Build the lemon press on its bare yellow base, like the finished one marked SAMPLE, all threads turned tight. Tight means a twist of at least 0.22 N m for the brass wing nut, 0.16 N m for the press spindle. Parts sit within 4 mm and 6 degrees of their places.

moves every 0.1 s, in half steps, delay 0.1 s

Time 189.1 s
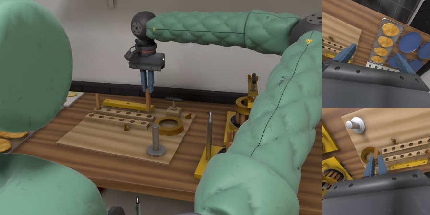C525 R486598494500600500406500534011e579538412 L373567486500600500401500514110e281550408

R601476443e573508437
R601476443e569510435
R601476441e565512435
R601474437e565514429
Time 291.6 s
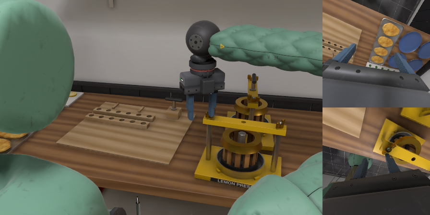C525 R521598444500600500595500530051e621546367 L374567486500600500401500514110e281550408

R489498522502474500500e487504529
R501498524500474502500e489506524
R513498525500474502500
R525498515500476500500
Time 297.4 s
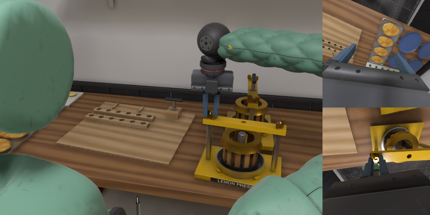C525 R530600451500600500598500481016e622547365 L373567486500600500401500514110e281550408

hold
hold
hold
R500498498500500500514
hold
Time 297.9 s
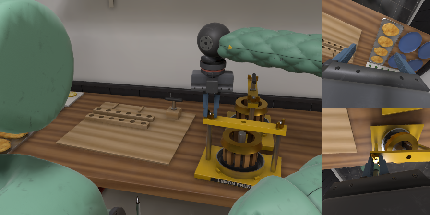C525 R530600451500600500599500485016e622548365 L373567486500600500401500514110e281550408

hold
hold
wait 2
R500474498
R500452500500498500540
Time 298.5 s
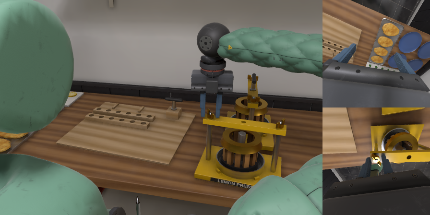C525 R530599451500600499599500485030e622547365 L373567486500600500401500514110e281550408

R498454510500488500540
R493468522500476500540
R488488537500458500540e478494541
R486504549502442500540e474502551
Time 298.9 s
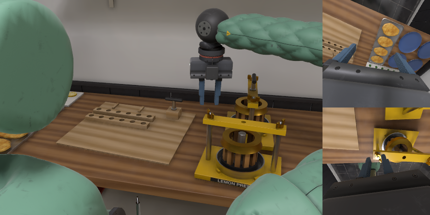C525 R528592455500600499600500499030e620545367 L373567486500600500401500514110e281550408

R483510557502434500540e471508557
R483514559500432500540e467510561
R483512559500432500523e467512561
R483514559502432500500e467516559
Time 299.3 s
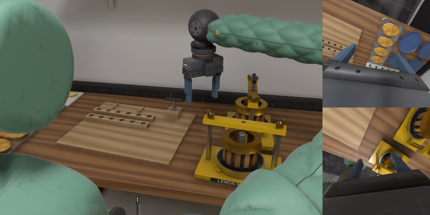C525 R524595470500600499585500553084e613546380 L373567486500600500401500514110e281550408

R483514559502434500500e465516558
R483514559500432500500e463522560
R483512559500432500500e461520558
R483514559502432500500e461520556
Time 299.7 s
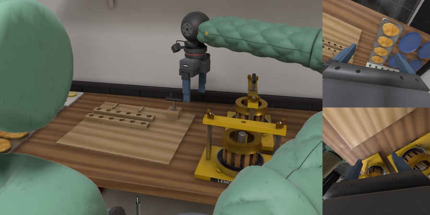C525 R520598482500600499553500585084e608548389 L373567486500600500401500514110e281550408

R483512559502432500500e461522554
R483514559500430500500e457522556
R483514561500430500500e453520556
R483514561502430500500e453520554
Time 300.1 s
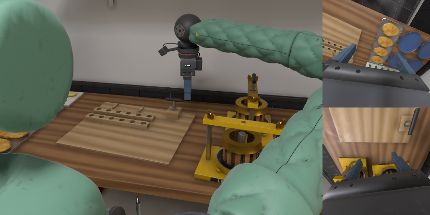C525 R516602496501600499503501600084e600551399 L373567486500600500401500514110e281550408

R483512559502434502500e453522552
R483514559500432502500
R483514561502430500500
R483514559502432500500
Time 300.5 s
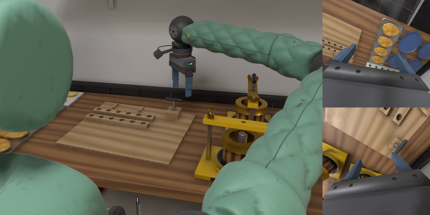C525 R511606512500600500446500584084e589556411 L373567486500600500401500514110e281550408

R483512559502432500500
R483514559502432500500
R488516551502436500500
R490518542500444500500e450518536
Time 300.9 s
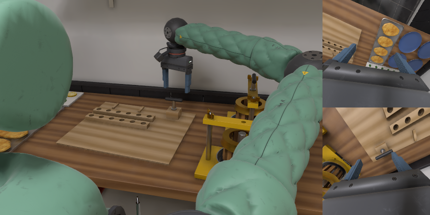C525 R507610525500600500412500548084e579560419 L373567486500600500401500514110e281550408

R493526528500466500500
R495532514502486500500
R502526502
R502514498
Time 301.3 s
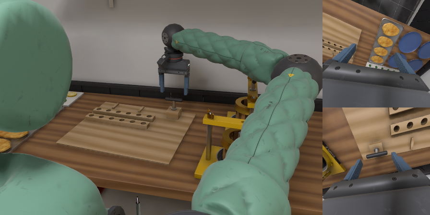C525 R506616529500600500406500533084e576563422 L373567486500600500401500514110e281550408

hold
R500502498
hold
hold
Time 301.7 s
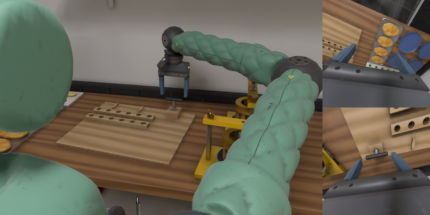C525 R506617529500600500406500533084e576563422 L373567486500600500401500514110e281550408

hold
R504514498
R502532498
R502534498
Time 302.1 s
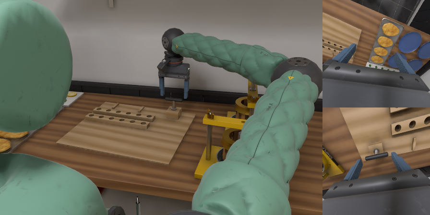C525 R506620530500600500406500533084e576564422 L373567486500600500401500514110e281550408

R502526498
R502512496
R500504496
hold
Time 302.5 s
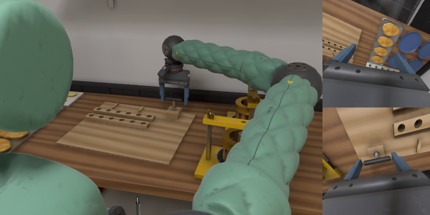C525 R506625530500600500406500533084e576567422 L373567486500600500401500514110e281550408

hold
R502496498500500500460
R502496498500500500460
R502498498500500500460
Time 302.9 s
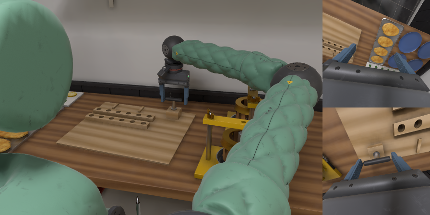C525 R506625530500600500406500533070e576568423 L373567486500600500401500514110e281550408

R502498496500500500490
R502498496500500500490
R502498498500500500490
hold
hold
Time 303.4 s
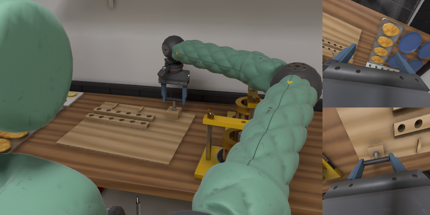C525 R506625530500600500406500533069e576568423 L373567486500600500401500514110e281550408

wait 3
R500472498
R502444494
R509424482
R518420467
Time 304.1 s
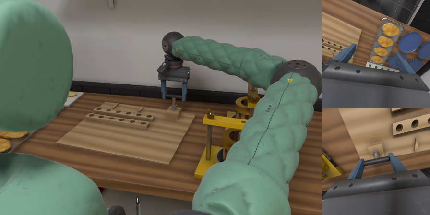C525 R506618529500600500406500533069e577563421 L373567486500600500401500514110e281550408

R533432437
R546448412e560480451
R553458400e569484441
R553456396e567490439
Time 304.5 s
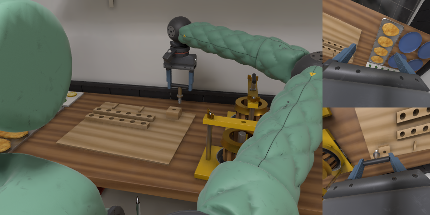C525 R514605515500600501406500533069e591557409 L373567486500600500401500514110e281550408

R555456394e567492433
R553456396
R553456396
R553458396
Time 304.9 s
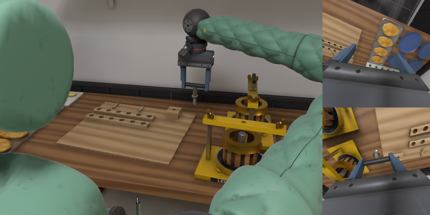C525 R524597495500600501406500533069e604555396 L373567486500600500401500514110e281550408

R555456394e554498424
R555456394498502500500e550496422
R555456394e548500420
R555456394e544504420
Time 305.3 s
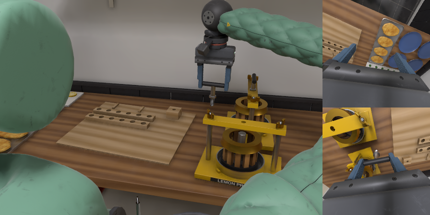C525 R538587469500600501406500534069e621554372 L373567486500600500401500514110e281550408

R553460400e540508422
R551460404e536510424
R540476422e527512439
R527494443
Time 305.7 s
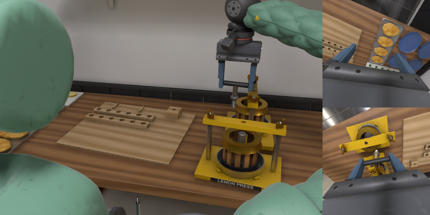C525 R549579449500600501406500534069e629556354 L373567486500600500401500514110e281550408

R513508469
R507516486
R502516496
R500510498
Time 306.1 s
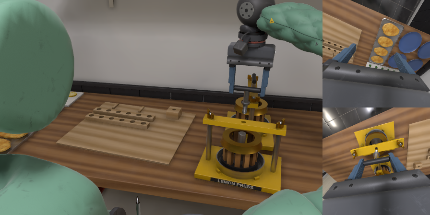C525 R552581443500600500406500534069e631558350 L374567486500600500401500514110e281550408

R498504498
R498502496
hold
hold
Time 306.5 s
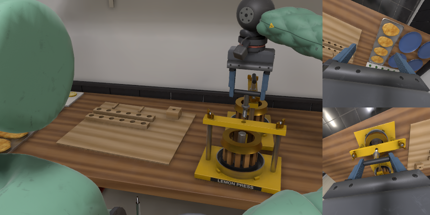C525 R552583443500600500406500534069e631559349 L374567486500600500401500514110e281550408

hold
hold
R498498498
hold
R498498500
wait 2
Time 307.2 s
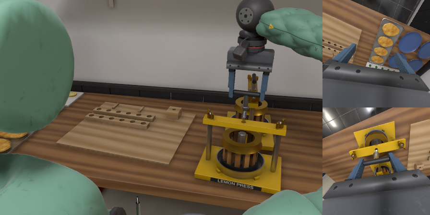C525 R552583443500600500406500534069e631559350 L374567486500600500401500514110e281550408

hold
R500498496
R500504494
R500508496
R500508498
R500506498
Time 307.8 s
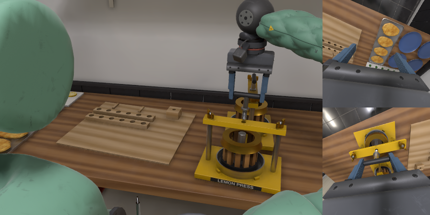C525 R552585443500600500406500534069e631560349 L374567486500600500401500514110e281550408

R500508498
R498508498
R498508498
R500506496
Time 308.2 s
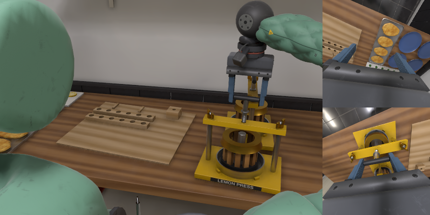C525 R552587443500600500406500534069e632561349 L374567486500600500401500514110e281550408

R500506496
R498508498
R498508498
R500508498
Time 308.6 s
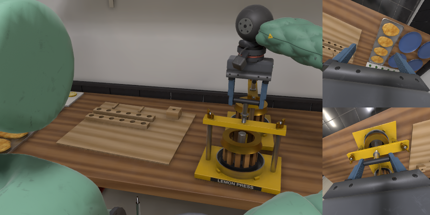C525 R552589443500600500406500534069e632561349 L374567486500600500401500514110e281550408

R500508498
R500506498
R500496498
R500496496
